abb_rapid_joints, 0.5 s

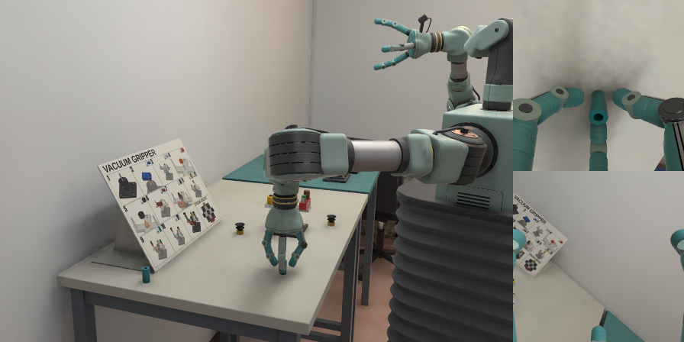R joints 89 59 -19 130 -124 90 -85, 424 -217 561, 82 57 -7, 58 -81 12, 142, tips 0 -82 147, 71 41 147, -71 41 147. L joints 102 62 -120 121 -120 84 -85, 399 322 28, 0 0 -100, -49 -87 0, 32, tips 0 24 147, 21 -12 147, -21 -12 147. Torso joints 358. Base. Camera -241 1242 538, 60 -76 -24, -78 -62 1
T_ROB_R: MoveAbsJ [89.3,58.6,-18.9,129.6,-123.9,90.3,-84.5], vmax, fine, tool0;
T_ROB_R: g_MoveTo 142.1;
T_ROB_R: Set_thumb [0.0,-81.8,146.7];
T_ROB_R: Set_index [70.7,40.8,146.7];
T_ROB_R: Set_middle [-70.7,40.8,146.7];
T_ROB_L: MoveAbsJ [102.3,62.5,-119.6,121.2,-119.6,84.3,-85.5], vmax, fine, tool0;
T_ROB_L: g_MoveTo 32.1;
T_ROB_L: Set_thumb [0.0,23.9,146.8];
T_ROB_L: Set_index [21.0,-12.4,146.8];
T_ROB_L: Set_middle [-20.6,-11.9,147.0];
Set_torso [358.2];
Set_base [0.0,0.0,0.0];

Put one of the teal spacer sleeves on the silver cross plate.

T_ROB_L: g_MoveTo 0.0;
T_ROB_L: Set_thumb [0.0,11.8,146.9];
T_ROB_L: Set_index [11.6,-6.5,146.9];
T_ROB_L: Set_middle [-10.0,-6.1,147.1];
Set_base [-0.1,-0.1,0.0];
